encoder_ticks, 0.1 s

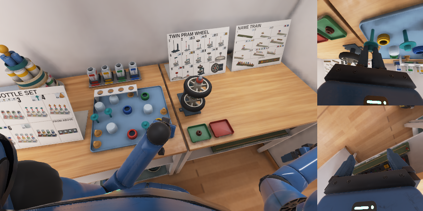R joints 56 27 78 0 -105 -56, 367 -642 772, 0 0 -100, 0 100 0, 94. L joints -40 -3 133 -16 -98 23, 421 10 886, 56 -11 -82, 18 98 0, 16. Torso joints 594. Base. Head 7 55. Camera 102 9 1509, 57 7 -82, 12 -99 0
2686,2354,2933,2048,857,1410,94,1592,2009,3566,1862,929,2305,16,594,0,0,2048,2129,2673

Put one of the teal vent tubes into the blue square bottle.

2686,2355,2932,2048,857,1410,94,1615,2048,3586,1871,876,2272,9,594,0,0,2048,2128,2673
